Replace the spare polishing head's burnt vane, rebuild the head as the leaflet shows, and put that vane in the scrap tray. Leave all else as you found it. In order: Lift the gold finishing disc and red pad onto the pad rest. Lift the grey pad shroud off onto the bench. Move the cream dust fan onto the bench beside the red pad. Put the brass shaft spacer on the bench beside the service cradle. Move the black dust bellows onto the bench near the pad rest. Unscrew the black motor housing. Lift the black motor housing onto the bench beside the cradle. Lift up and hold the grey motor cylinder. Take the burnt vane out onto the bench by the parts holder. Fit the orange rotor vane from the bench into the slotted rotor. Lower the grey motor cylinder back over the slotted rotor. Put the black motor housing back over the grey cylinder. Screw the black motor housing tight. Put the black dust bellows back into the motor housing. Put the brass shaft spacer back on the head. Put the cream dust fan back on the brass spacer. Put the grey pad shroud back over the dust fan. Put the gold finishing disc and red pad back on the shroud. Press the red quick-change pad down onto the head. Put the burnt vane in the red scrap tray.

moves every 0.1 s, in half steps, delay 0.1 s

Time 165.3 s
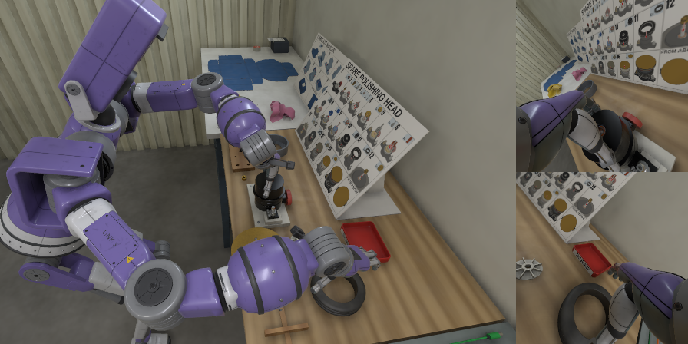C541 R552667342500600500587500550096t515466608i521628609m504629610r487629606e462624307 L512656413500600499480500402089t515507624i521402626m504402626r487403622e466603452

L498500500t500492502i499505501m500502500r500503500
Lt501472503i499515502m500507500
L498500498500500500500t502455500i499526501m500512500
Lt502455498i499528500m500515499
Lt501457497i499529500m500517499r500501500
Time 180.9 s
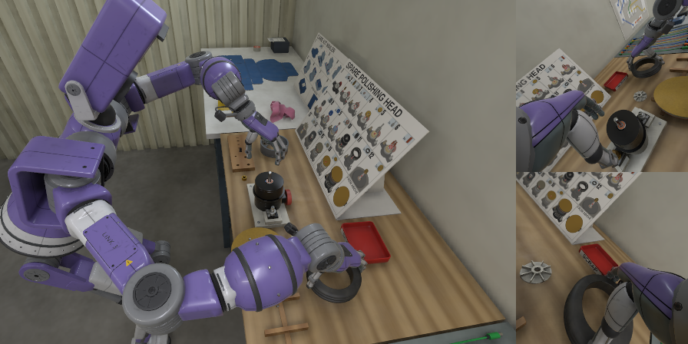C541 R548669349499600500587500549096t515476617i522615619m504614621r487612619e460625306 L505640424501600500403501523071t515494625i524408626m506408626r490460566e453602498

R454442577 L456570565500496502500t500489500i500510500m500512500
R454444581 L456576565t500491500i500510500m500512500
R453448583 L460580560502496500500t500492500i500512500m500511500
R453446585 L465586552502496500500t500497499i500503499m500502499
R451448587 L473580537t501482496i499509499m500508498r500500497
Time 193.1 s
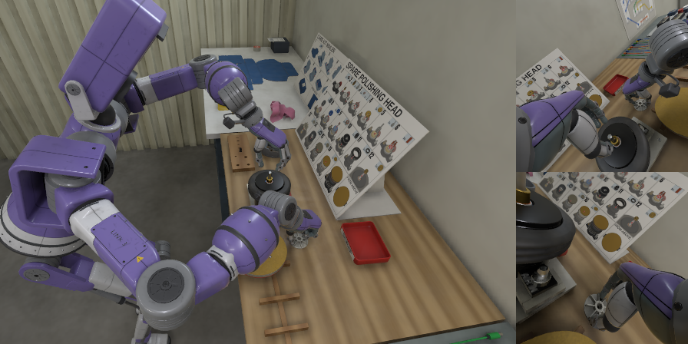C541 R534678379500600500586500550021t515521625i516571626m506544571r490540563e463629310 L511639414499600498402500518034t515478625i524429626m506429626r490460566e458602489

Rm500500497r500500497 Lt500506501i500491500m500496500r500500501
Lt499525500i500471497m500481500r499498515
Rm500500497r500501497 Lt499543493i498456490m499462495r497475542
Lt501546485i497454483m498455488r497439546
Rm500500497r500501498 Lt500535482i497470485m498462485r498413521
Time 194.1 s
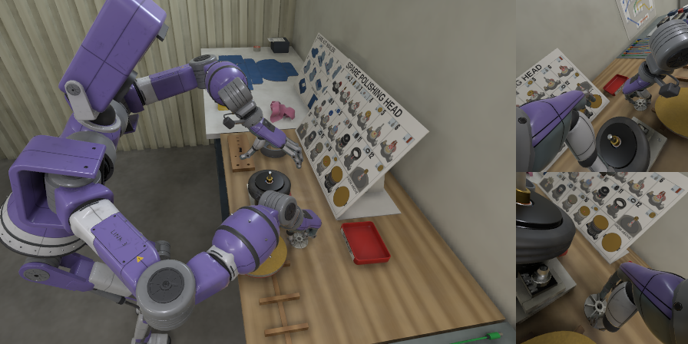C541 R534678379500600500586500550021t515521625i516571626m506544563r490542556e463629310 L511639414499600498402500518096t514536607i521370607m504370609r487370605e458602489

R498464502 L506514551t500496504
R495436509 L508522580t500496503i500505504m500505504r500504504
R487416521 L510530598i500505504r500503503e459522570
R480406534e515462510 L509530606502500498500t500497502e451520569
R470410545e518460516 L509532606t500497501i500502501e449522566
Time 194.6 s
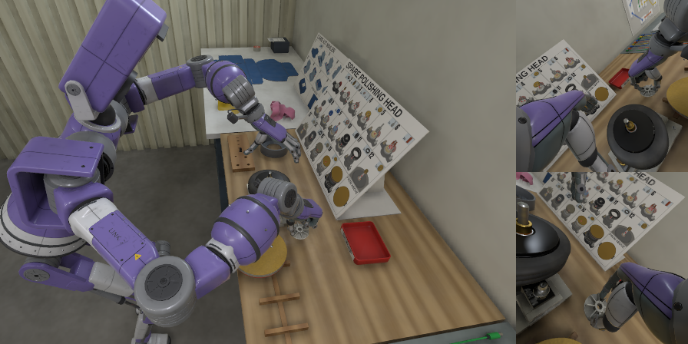C541 R532666381500600500586500550022t515521625i516571626m506545563r490542556e464625310 L513643428500600498402500518096t515530612i521377613m504378615r488377611e452606500

R465414556 L511532606t500499501i500502501m500502501e448522560
R458422565 L513534608t500501500i500500499m499500500
R455430571500502500500 L513532608t500502499i500501500m500501500
R450442576 L511534606t500498501i500502501m500501500
R448454580 L511534604502500500500t500494503i500504503m500503501
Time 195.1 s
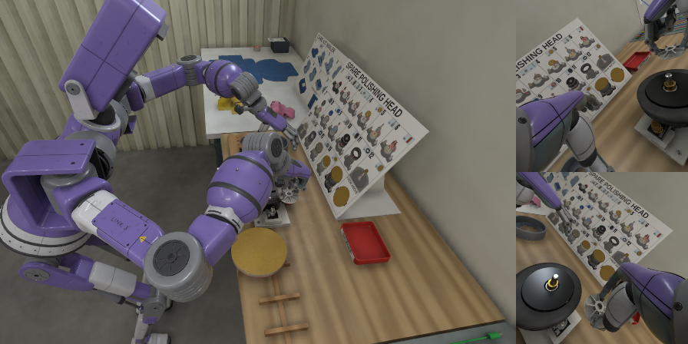C541 R524647393500600500587500550022t515521625i516571626m506545563r490542556e470616317 L516651453500600499402500518096t515529614i521380615m504379616r488378612e439612515

R446468582 L511536606t500493504i500504503
R458492565 L511538604t500501500i500497499m500498500e463512526
R470512545 L510538600t500503498m500497499
R487516521 L509534574
R495508507e501496504 L506526549502498498500
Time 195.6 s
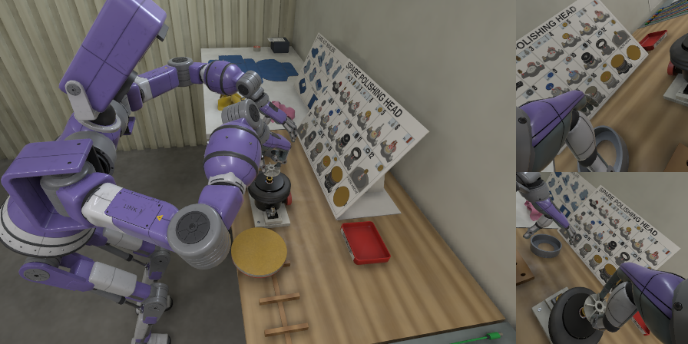C541 R512640413500600500587500549022t515521625i516571626m506545563r490542556e476613329 L519661483500600499402500519096t515526615i521380616m504379617r488378612e429616523

R500504500 L503518527
L500508514
L501504504
hold
hold
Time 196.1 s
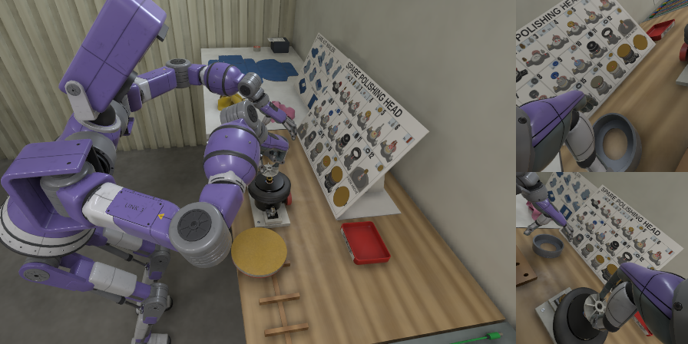C541 R511641413500600500587500549022t515521625i516571626m506545563r490542556e476612329 L520665490500600500402500518096t515527614i521379615m504378616r488378612e427618524

hold
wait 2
R504506502498500502500
R505510505
R503514504498500502500
R502514502
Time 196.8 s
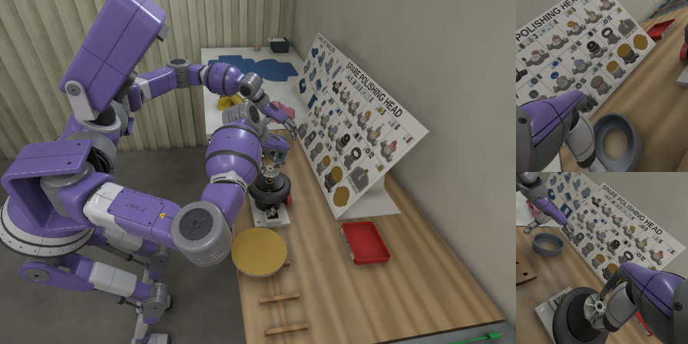C541 R512642414499600499587501549022t515521625i516571626m506545563r490542556e477613330 L520665490500600500402500518096t515527614i521379615m504378616r488378612e427618524

R500520500
R500526500
R500526500
R500520500
R500512500
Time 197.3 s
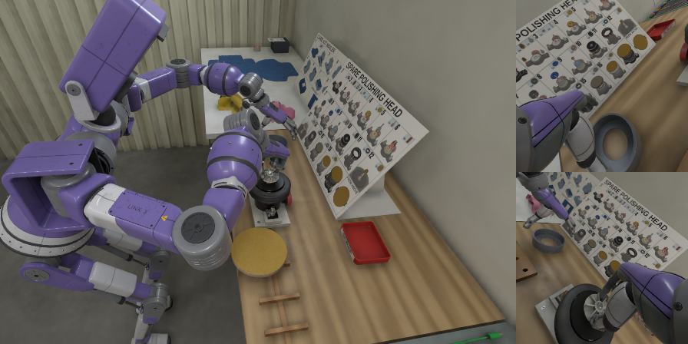C541 R512647414499600499587501549022t515521625i516570626m506545563r490542556e477615330 L520665490500600500402500518096t515527614i521379615m504378616r488378612e427618524

hold
hold
Rt501510498i501491498m500500501r500500501 L498516500500502500500
Rt500504499i500497499m500499505r500499504 L498532500
Rt500497500i499505500m500501507r500498508 L498542502
Rt500495500i499508500m500499509r500498508 L500540500
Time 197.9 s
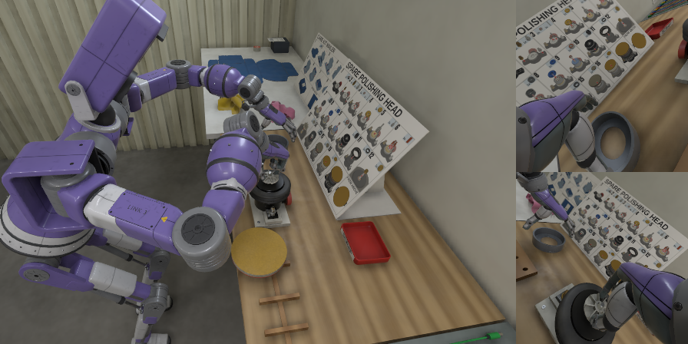C541 R512648414499600499587501549022t515521625i516570625m506544564r490542557e477616330 L520668490500600500402500519096t515527614i521379615m504378616r488378612e427619524

Rt500494500i500509500m500499507 L500534500
R500498500t500494500i500507500r500500503 L500526500t500498502i500504503m500503502r500503502
R500480500t500497500i500502500m500500502 L500512500t500495503i500506504m500505504r500505504
R500462500t500499500i500499500 Li500507504m500505504r500505504
R500458500t500501500 L500500500i500507504m500505504r500505503
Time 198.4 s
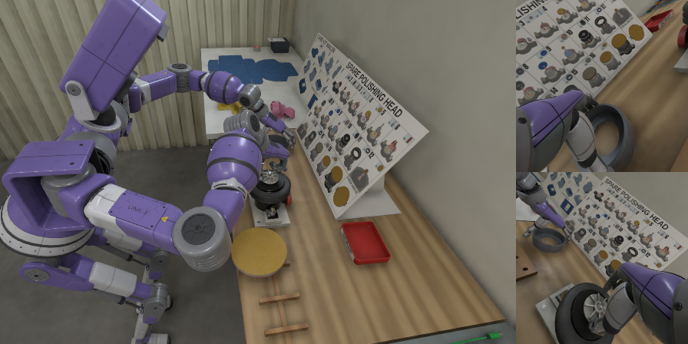C541 R512647414499600499587501549032t515514624i515580625m506543574r490540566e477616330 L520676490500600500402500519096t515525616i521382617m504381618r488380614e427622524

R500462500 Lt500499501i500505503m500506503r500506504
R500476500 Lt500499501i500504503m500506504r500506503
R500488500 Lt500498501i500499499m500506503r500505503
R500496500 Lt500497502i500499499m500506503r500506503
Lt500497502m500506502
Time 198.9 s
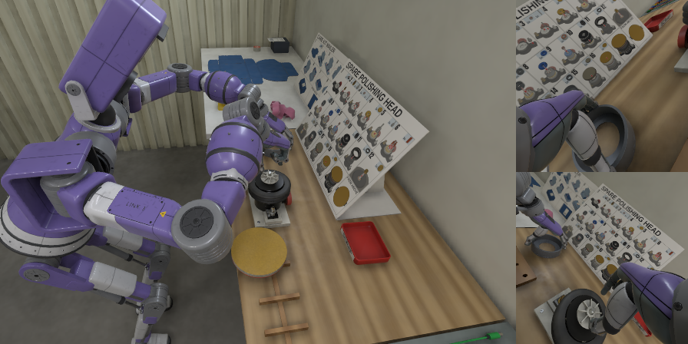C541 R512639414499600499587501549031t515515624i515578625m506543574r490540566e477612331 L520676490501600500402501519096t515521618i521388621m504389624r488389619e427622524

Lt500497502m500506501r500505502
Lt500492502i500504501m500503500
Lt500475505i499513504m500508501
Lt501459504i499522505m500514501
Lt501457503i499523505m500519502r500509502
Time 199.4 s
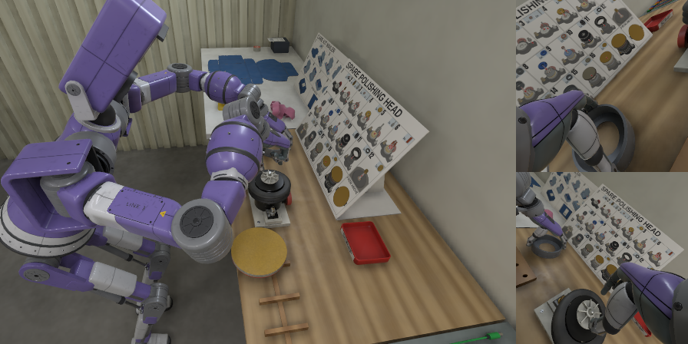C541 R512639414499600499587501549031t515515624i515578625m506543574r490540566e477612331 L520676490500600500402500519096t515515621i521390621m504392625r488394622e427622524

Li499523505m501520501
Lt500459502r501510502
Lt499459502
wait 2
Rt500499500i500501500 L500502500498500500500
Rt500494501i501508501m499501511r500499505 Lt497460501m501522502
Rt500484501i503517501m498510532r499501525 L500504500500500500500
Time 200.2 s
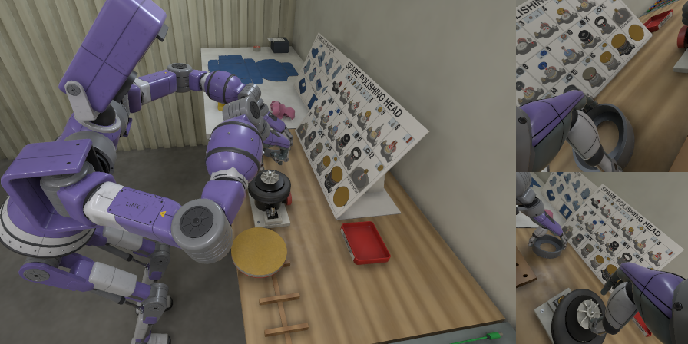C541 R512639414499600499587501549031t515515624i515578625m506543574r490540566e477612331 L519675490500600500402500519096t517512623i521390621m503390624r487393621e427622523

Rt500477499i505523499m498538546r498527550 Lt496461501i499525505r502511503
Rt500479498i505516499m498559538r498554550 Lt495461501r502510502
Ri503511498m500545520r498563529
Rm500526503r500538507 L502504500t495462501m502524502r502512503
Rm500511499r500518498
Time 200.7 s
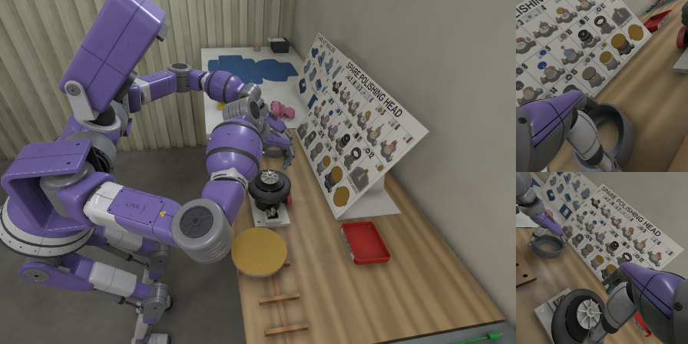C541 R512639414499600499587501549095t515489623i521604625m504595626r488587624e477612331 L519675490499600500402499519096t516512623i521389620m503389624r487392621e427622523

Rr500507498
R502500496500500498500t500508501i500497501m500497499r500500499 L502500498
R504498480505502493500t500513501i500491501m500488500r500492499 L501486494t494463501m501525502
R509498461510502483500t500515501i500489501m500488500r500488500e475506444 L498468482
R511498441513504473500t500513500i500488500m500487500r500488500 L496448453e508476497
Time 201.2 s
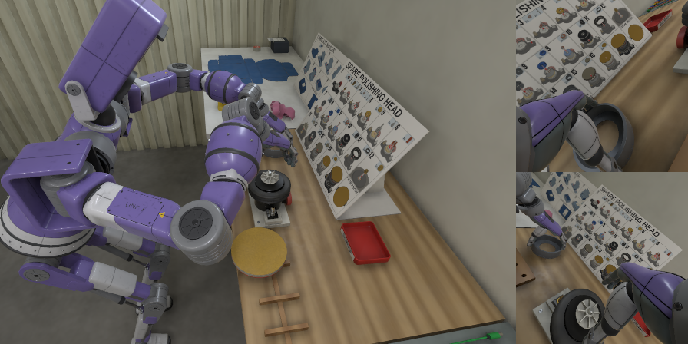C541 R512639413500600499587500549096t515492624i521604625m504602625r488603622e476612329 L519675490499600500402499519096t516511623i522389620m504389624r487392621e427622523

R513498429516504468500t500513500i500489500m500488500r500488500 L493436427e519470490
R516498423518504466500t500514500i500489500m500488500r500488500 L491432410e526470485
R516500421518504466500t500513500i500489500m500488500r500488500 L489436406t494464501i499526506r503513503e535474478
R515500423518504466500t500505500i500489500m500490500r500489500 L490438402e540470473
R515498427518504466500t500502500i500490500m500495500r500495500 L490440404
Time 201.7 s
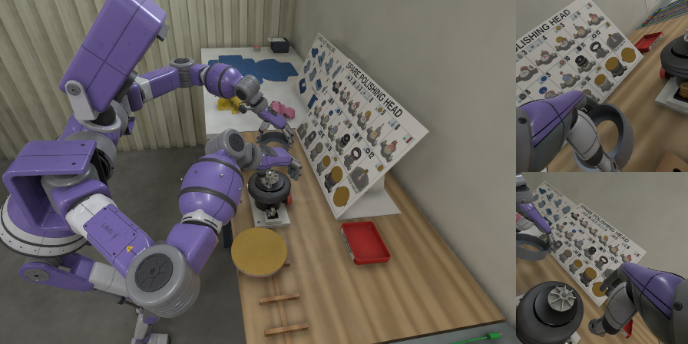C541 R517638398526596512585472545054t515514624i521585626m504582625r488583622e462617307 L518661474500600500402500519096t515511623i522389620m504389624r487392621e432615520

R513500427518504466500t500502500i500495500m500497500r500496500 L490440400
R507506428518504466500t500499500i500499500m500499500 L488446400
R498510435518506466500t500506499i500496499m500497499 L490446400
R487514442519506464500t500502500i500499500m500499500 L489446396
R480518453517504464500t500506499i500496499m500498499 L489450396t495465501i498527506m501526502r502514503e548458439
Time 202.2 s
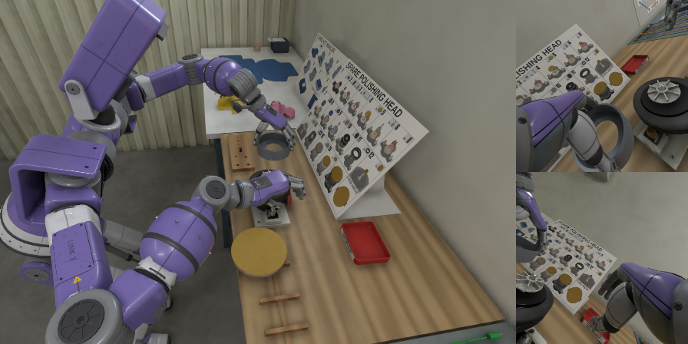C541 R520638378556579525571438533040t515519624i521574625m504573625r488574622e440621291 L515645446500600500402500519096t514511623i522389621m504389624r488392621e444608510

R476520463515502464500t500499500i500501500m500501500 L489456396
R472522468514502465500 L489466394
R467524470515502464500m500501501 L489478396
R461526473517502464500 L492504420t496466501r502515503
R459526477517502464500 L494520451
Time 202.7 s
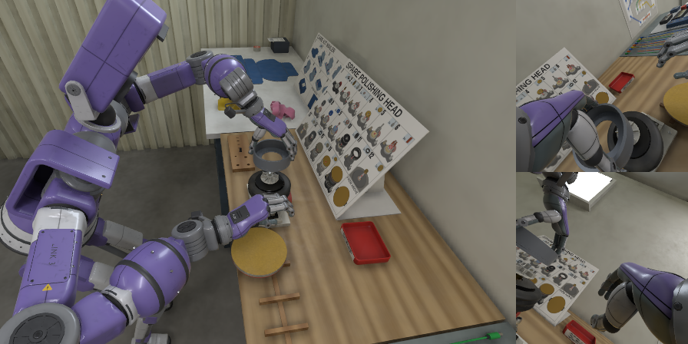C541 R514643368578553532549415521037t515521624i521573625m504573625r488574622e426619285 L511635419500600500402500519096t514511623i522389621m504389624r488392621e456600492

R459526477517502464500 L497522477
R464524479514502465500 L499510494
R470520482512502471500 L500504500
R479514489509502479500
R489508493505502489500 Lt497466501i497528505
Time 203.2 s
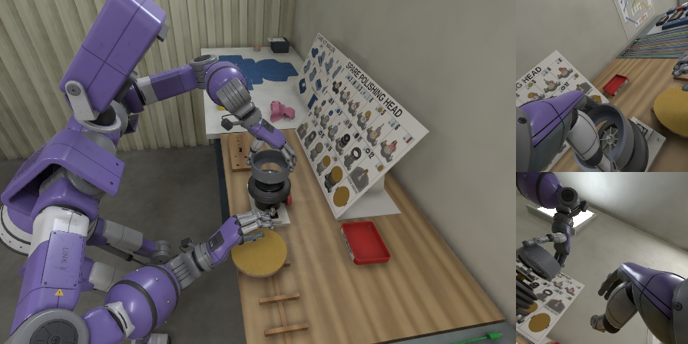C541 R504648362590524536522403509038t515521624i521573625m504573625r488574622e425624285 L510639412500600500402500519096t514511623i522389621m504389624r488392621e459601487

R496504498503502494500
hold
hold
R498502498 L500502500
R480508496502500496500 L500516500e500502502
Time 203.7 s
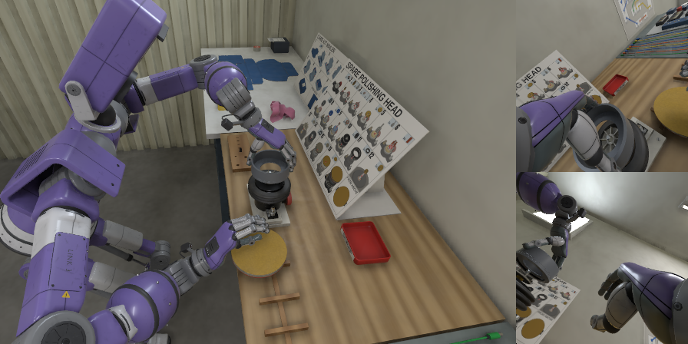C541 R503649362592518536516402507038t515521624i521573625m504573625r488574622e426626286 L511639412500600500402500519096t515511623i522390621m504389625r487392621e459601487

R459520491503500492500 L500532498500500502500e502508500
R435532486505500489500 L500542498
R422540480506500485500 L500544500
R414548479506500483500 L500536500
R420554482506498483500 L500524500
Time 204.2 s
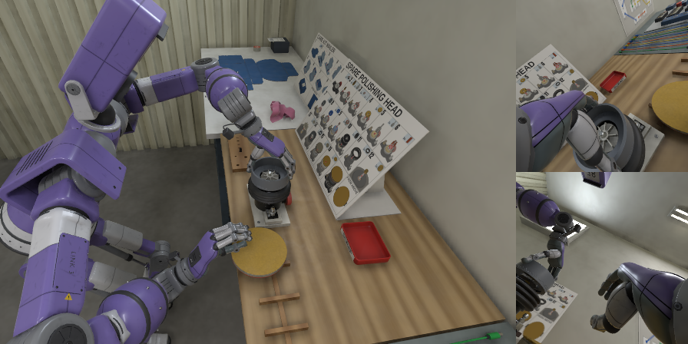C541 R491654359593510536509400503038t515521624i521573625m504573625r488574622e425628286 L511647412499600500402499519096t515511623i522390621m504389625r487392621e459605488

R443568487505498489500 L498512500
R469580492503500494500e515562522
R488574499
R498552502
R500530500500500500500
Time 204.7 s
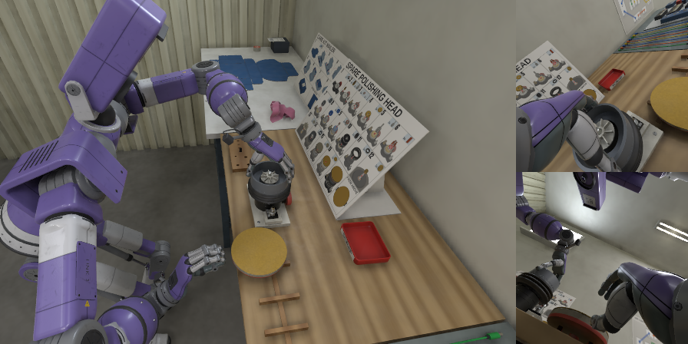C541 R478671356593500537500400500038t515521624i521573625m504573625r488574622e426641290 L510650412499600500402499519096t515511623i521390621m504389625r487392621e459607488

R500514500
hold
R502502500
hold
hold
L500506500t497465501i497527505r504515503
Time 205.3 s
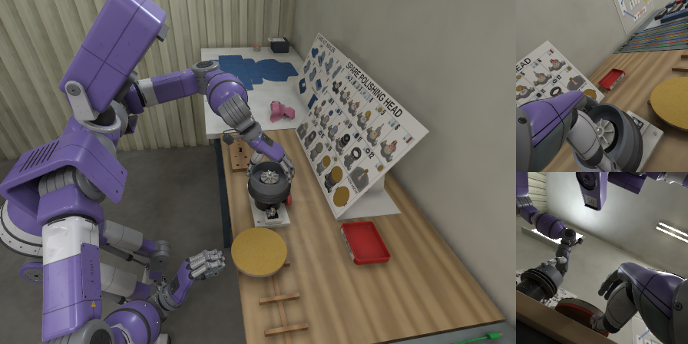C541 R478675356593500537500400500038t515521624i521573625m504573625r488574622e427644291 L510650412499600500402499519096t515511623i521390621m504389625r487392621e459606488

L502512500
L502516500
R500500500 L502520500
L502526500
L500530500t501457501i499524506m500520502r500508502
hold
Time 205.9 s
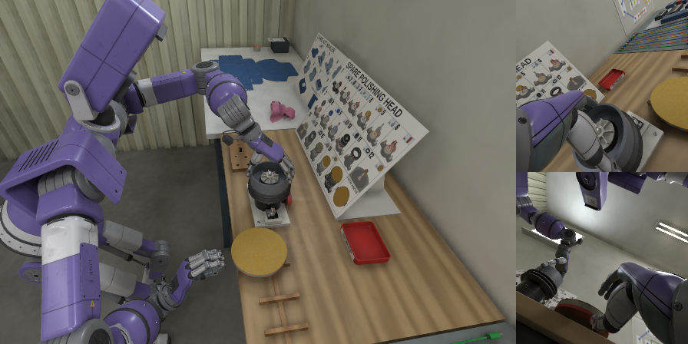C541 R478675356593500537500400500038t515521624i521573625m504573625r488574622e427644291 L510650412500600500402500519096t515511623i521390620m504389625r488392621e459607488

hold
L502528500
hold
L502526500
L502518500
L502510500
L502502500
L502496500
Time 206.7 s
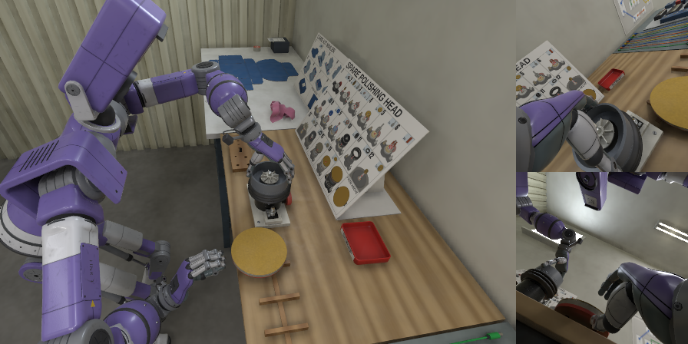C541 R478675356593500537500400500038t515521624i521573625m504573625r488574622e427644291 L510650412499600500402499519096t516510623i521389620m503389624r486392621e459607488

L502494500
L502494498
L502494498
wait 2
R513502506 Lt500478503i499512504m500510502r501504501
R527502511 Lt500499500i500500501m500500501r500500501
R531500512 Lt500501500i500499500m500499500r500499499
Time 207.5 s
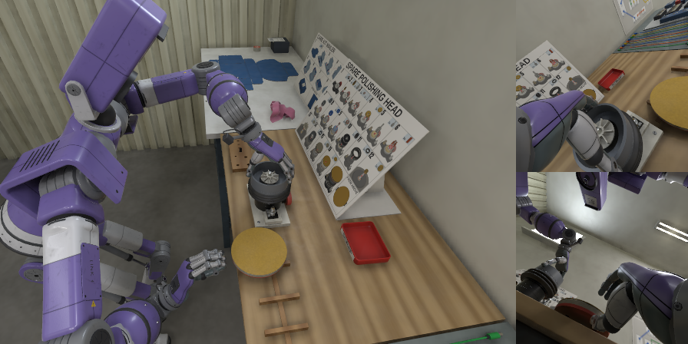C541 R479675356593500537500400500038t515521624i521573625m504573625r488574622e427644291 L510650412499600500402499519096t516511623i521388620m503389624r487392621e459607488

R527500509 Lt500501500i500500499m500499499r500499499
R525500509 Lt500501500i500500499m500498498r500498498
R523500509 Li500498497m500497497r500497498
Lt500507497i500491494m500494495r500492495
Rt500501501i500498500m500497500r500497500 Lt500514491i500485489m501490491r501489492
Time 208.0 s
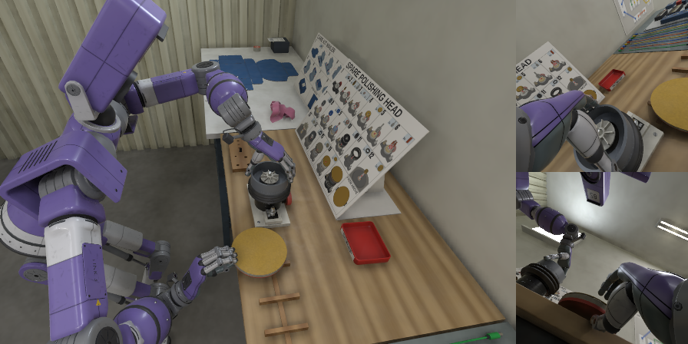C541 R485675359593500537500400500037t515521624i521573625m504573625r488574622e429646293 L510649412499600500402500519096t516515622i522386619m503386623r486389619e459607488

R512500503t500507501i500493500m500491500r500492500 Lt502514491m501492493r501491494
Rt500510501i500489500m500488500r500488500 Lt498507494i499494495m501497497
Rt500510501i500489501m500489500r500489500 Lt499501498i499501500
R514496504t501511500i500496500m500494500r500495500 Li500503503
Rt501508499i500496500m500501499r500497500 Li500504504
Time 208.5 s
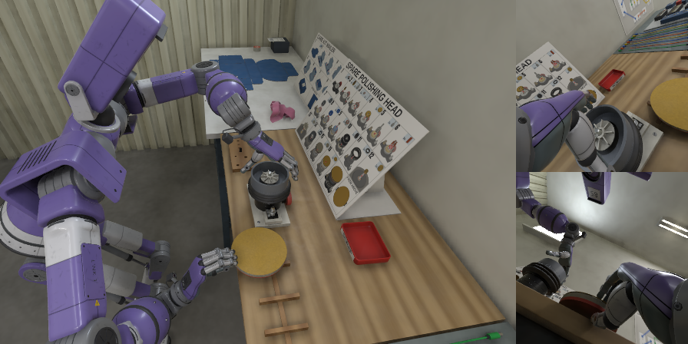C541 R485676359593502537502400500024t514524625i521563626m504563626r488563622e429645292 L510649412499600500402499519096t515528613i521372609m504378615r487378612e459607488

Rt501506498m500499499r500497500 Lt500499501i500504504
Rt501511497i500495499m500497499r500493500 Li500505503
Rt502519495i500492497m500494499r500494499 Li500503502
Rt503528491i500488495m500493497r500498499
Rt504533488i499487495m501493497r500495498
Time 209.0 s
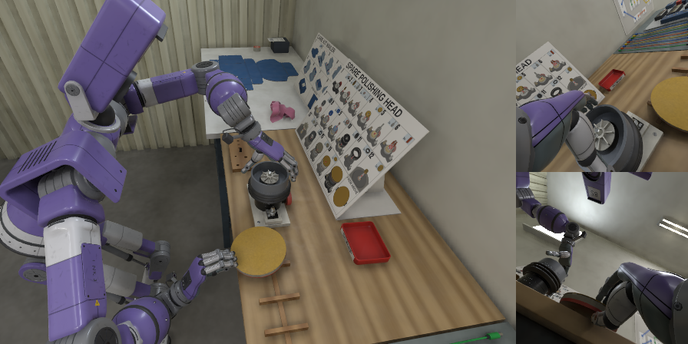C541 R485676359593502537502400501019t514525625i521558625m504559625r488558622e429645292 L510649412499600500402499519096t516527614i521378614m504378616r487378612e459607488

Rt502525492
Rt502524492r501493497 L498494500e498488502
Rt502523492 L500474500
Rt502521493i500487495 L500452500
Rt501519494i500488495m500493497r501495498 L500442500
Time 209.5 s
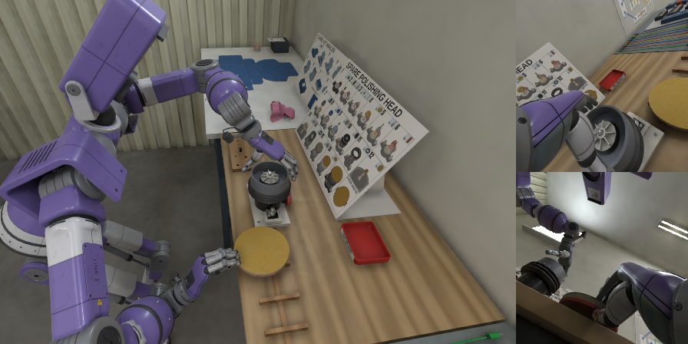C541 R487675359593500537500400500014t515530624i520559625m505559625r487558622e430646293 L511647412499600500402499519096t515527614i521379614m504378616r487378612e459605488

Rt501518495i500489496m500494498r500496498 L500448500
Rt501517495i500490496 L500466500
L500482500
Rt501516496i499491497r501497499
Rm500495497
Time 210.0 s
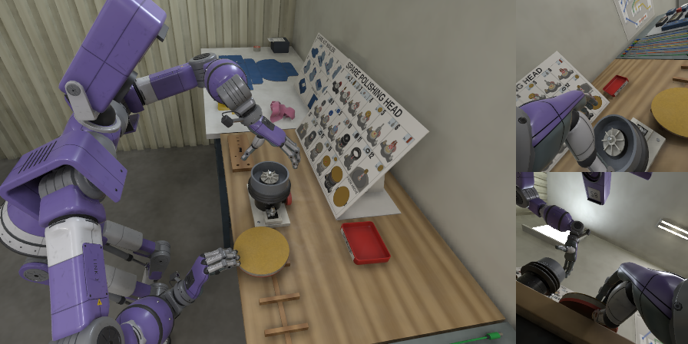C541 R487675359593500537500400500015t515529624i521558625m504559625r487558621e430646293 L510636412499600500402499519096t515527614i521379614m504378616r487378612e458600487

hold
Rt500515496
Ri500491497r500497499
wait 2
R500484500 L497498524500506500500
R500466500t500514496i499492497m500495498 L494496552500510500500
R500454502 L490494579500516500500e461508572
R500456502i499491497r500499500 L489494591500520500500e452508577
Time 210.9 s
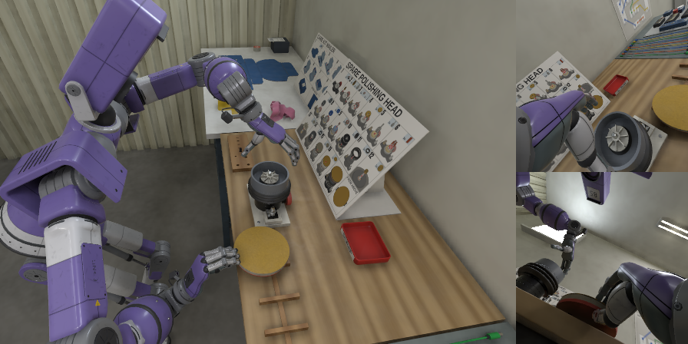C541 R487672359593500537500400500015t515529625i521559625m504559625r488557621e429644292 L510636417499600500403499522096t515527614i521379614m504378616r487378612e456601492

R500462500t501514496i500490496m500494497 L490494577500518500500
R498468500t501515496i500489496m500493497 L491498555500512500500
R500478498r500499500 L496498532500506500500
R500488498 L498498516
hold
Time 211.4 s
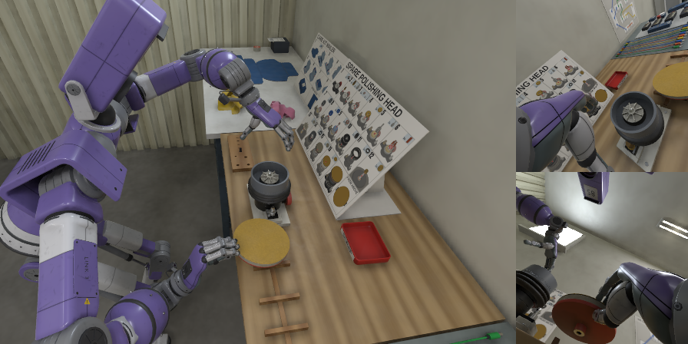C541 R487663359593501537501400500015t515530624i521559625m503560625r488556621e428638289 L508635433500600500406500534096t515527614i521379614m504378616r487378612e447603506

hold
L500500500
hold
L500500500500502500500
Rt501514496i499490496
L500500500500500500500
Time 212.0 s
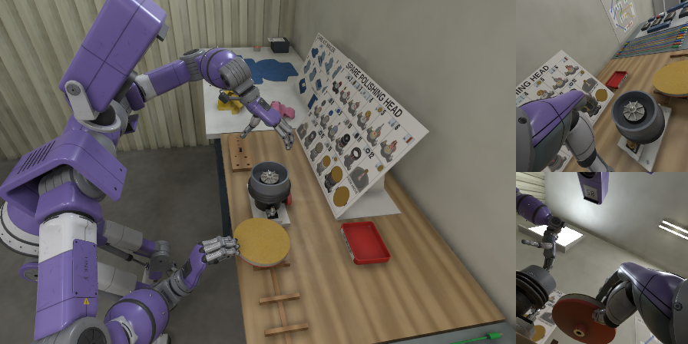C541 R487663359593500537500400500015t515530624i521559625m503559625r488556621e428637289 L508635435500600500406500535096t515527614i521379614m504378616r487378612e447603506

hold
Lt500499501i500502502m500501501
Lt500495504i500507506m500505504r500502502
Lt501490507i500511508m500510507r500507505
Lt501488507i500512507m500513508r500512507
Lt500490505i500510505m500511506r500512507
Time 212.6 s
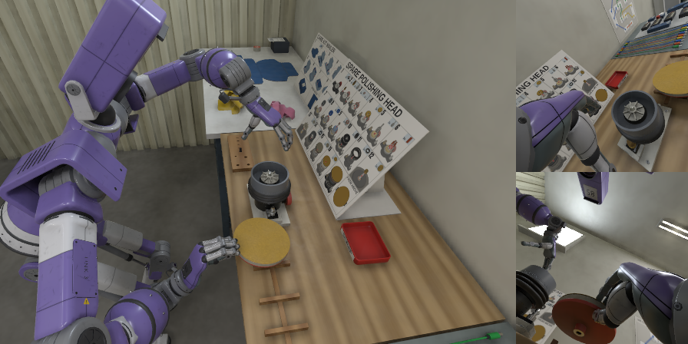C541 R487663359593500537500400500015t515529624i520559625m503559625r488555621e428637289 L508635435500600500406500535096t516520620i521386621m504385621r487382616e447603506

Lr500509505
Lt499497501
Lr500502501
R500496500 L500500502t499497501i500503501m500503500r500503500
R500476502500498498500t500515496i500489496m501493496r500499500 L498498514494506497500t500492501i500508501m500508500r500508500
R501452504502494496500 L497496526487514494500t500489501i500511501m500512500r500511500
